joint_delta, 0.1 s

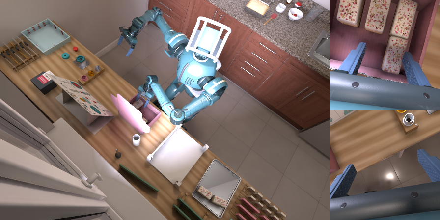R joints 91 100 -64 130 -90 82 31, 373 -398 271, 55 1 -83, 1 -100 0, 110. L joints 85 5 -90 101 -121 101 112, 438 -39 112, 44 13 -89, 31 -95 1, 66. Torso joints 370. Base. Camera 816 515 1357, -35 -30 -89, -82 56 14

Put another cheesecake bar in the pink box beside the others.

R500500500500500501500500 L524592487568531500542500 B500500500
